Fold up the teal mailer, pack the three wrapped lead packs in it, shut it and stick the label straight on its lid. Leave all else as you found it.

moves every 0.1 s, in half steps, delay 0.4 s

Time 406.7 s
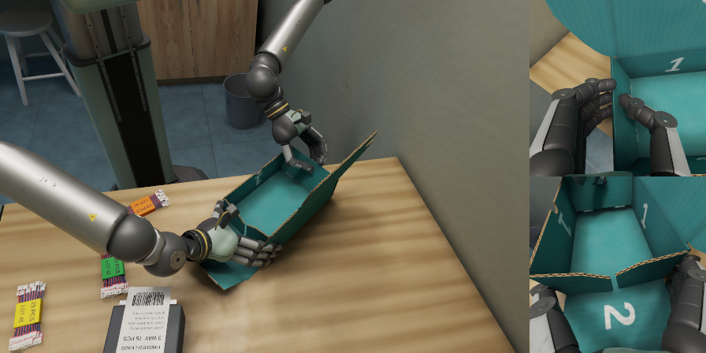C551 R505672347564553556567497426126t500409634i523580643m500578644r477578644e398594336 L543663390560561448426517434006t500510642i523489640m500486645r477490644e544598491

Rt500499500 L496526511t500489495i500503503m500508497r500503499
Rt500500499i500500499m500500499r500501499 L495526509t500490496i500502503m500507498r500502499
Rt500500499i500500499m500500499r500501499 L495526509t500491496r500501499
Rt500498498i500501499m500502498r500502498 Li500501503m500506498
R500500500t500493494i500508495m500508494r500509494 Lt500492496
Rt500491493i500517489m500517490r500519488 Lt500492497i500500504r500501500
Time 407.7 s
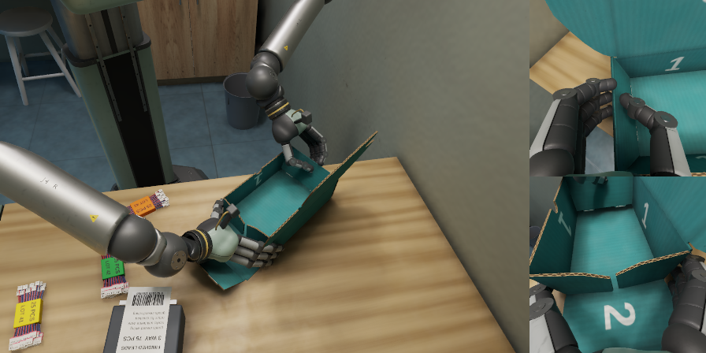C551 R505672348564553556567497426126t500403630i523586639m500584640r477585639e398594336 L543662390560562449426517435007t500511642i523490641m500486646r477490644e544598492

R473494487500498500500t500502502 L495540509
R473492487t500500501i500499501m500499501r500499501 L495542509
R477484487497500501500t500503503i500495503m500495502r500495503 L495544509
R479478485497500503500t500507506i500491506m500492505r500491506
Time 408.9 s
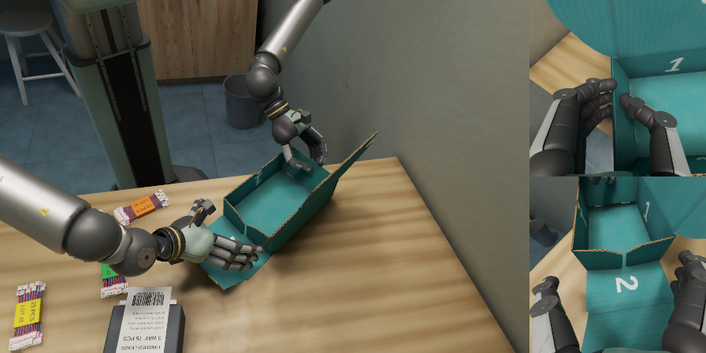C551 R492662342561558554568496427126t500413638i523582642m500581642r477581643e384587330 L543662390560561448426517434007t500511643i523490641m500486646r477489645e544598492

R504468516494498505500i500491500m500490500r500490500
R506470521494498505500t500506500i500491500m500490500r500490500
R514474523495500503500t500507500i500490500m500490500r500490500
R520478523495500503500t500509500i500489500m500489500r500489500
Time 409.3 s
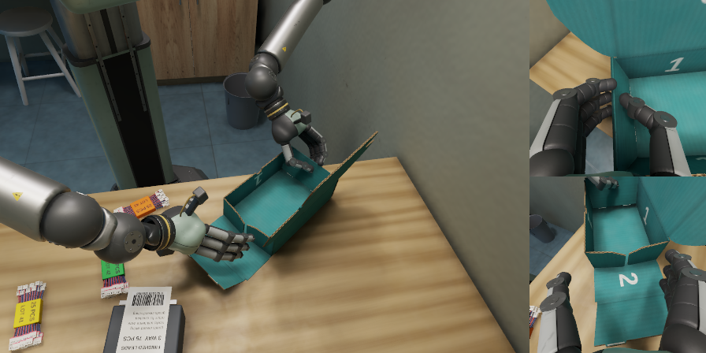C551 R489655343560562551568495427124t500426645i523567647m500568647r477566647e379582328 L543662390560561448426517434007t500511643i523490641m500486646r477489645e544598492

R526486525494500505500t500510500i500496500m500496500r500495500
R532492525494500505500t500510500i500496500m500495500r500496500
R535498523494500505500t500510499i500496500m500496500
R535502521494500505500t500506500i500499500m500500499r500499500
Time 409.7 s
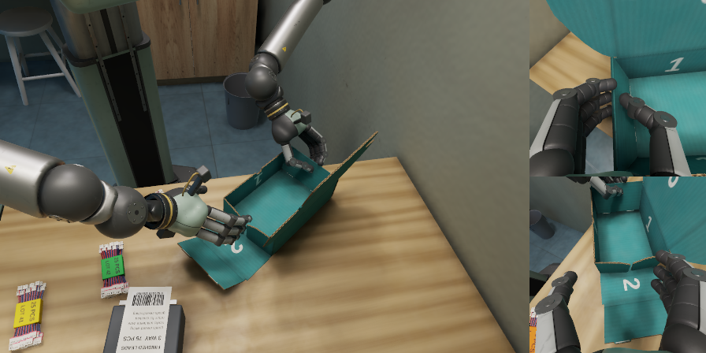C551 R490649347558565549568493427103t500434645i523555647m500555647r477554647e378580327 L543662390560561448426517434007t500511643i523490641m500486646r477489645e544598492

R536504519495500503500t500503500i500497500m500497500r500496500
R536504519495500503500t500499500i500498500m500499500r500499500
R535504521494500505500t500503499
R535504521494500505500t500503500m500498500r500499500e539494504
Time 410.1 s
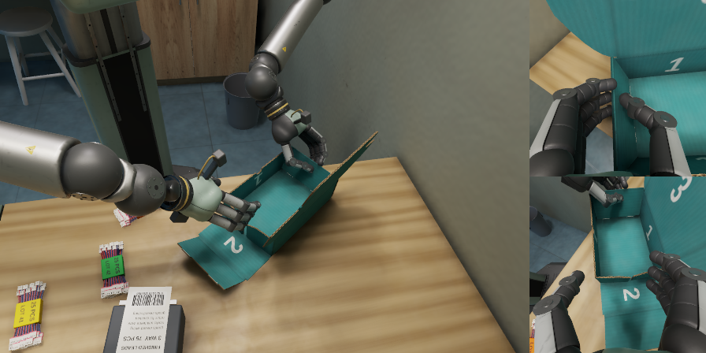C551 R496647352556569546569492428086t500445645i523550647m500549647r477549647e385580327 L543662390560561448426517434007t500511643i523490641m500486646r477489645e544598492

R535506521494500505500t500509500i500496500m500495500r500496500
R535508521494500505500t500502500i500500499m500499500r500501500
R533514521494500505500t500501500i500501500m500501500
R532514518495500503500
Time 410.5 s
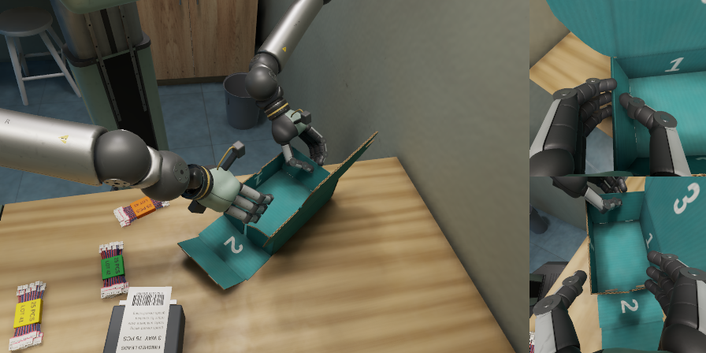C551 R502648356554572543569491428084t500446645i523548647m500548647r477547647e391580328 L543662390560561448426517434007t500511643i523490641m500486646r477489645e544598492

R530518520495500503500
R528520519494500505500m500501500
R528522519494500505500
R528524517492500504500
